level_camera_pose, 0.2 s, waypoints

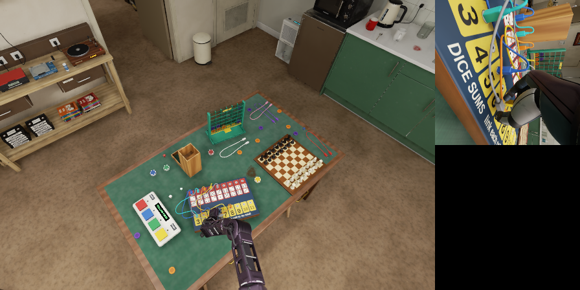R 16 1413 513, 60 78 21, -33 0 94, 12, tips 13 22 104, 13 57 106, 5 36 62, -8 34 56, -18 33 50. Base. Camera 1472, 0 81 59, 100 0 0
R504853378560578521467500594012t500500500i500500500m500500500r500500500l500500500 B500500500

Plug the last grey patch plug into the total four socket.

R504855378559578521467500594012
